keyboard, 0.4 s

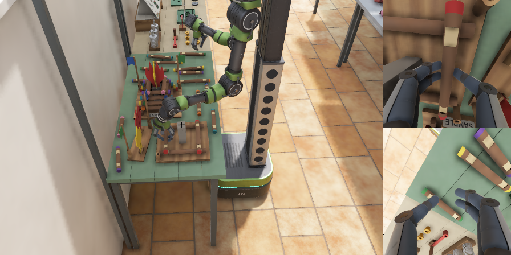R 1 1263 2073, -1 100 1, -71 0 -70, 30, tips 0 -24 145, 12 23 146, -12 23 146. L -192 1321 1248, 11 99 1, -99 11 -3, 18, tips 0 18 144, 12 -17 146, -12 -17 146. Base. Camera 2203, -3 71 71, 100 4 0

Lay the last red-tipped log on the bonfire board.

R> a68 f7 s28 i3 e17 j16 L> f9 z4 thumb 0 23 9 index 0 -18 6 middle 0 -19 7
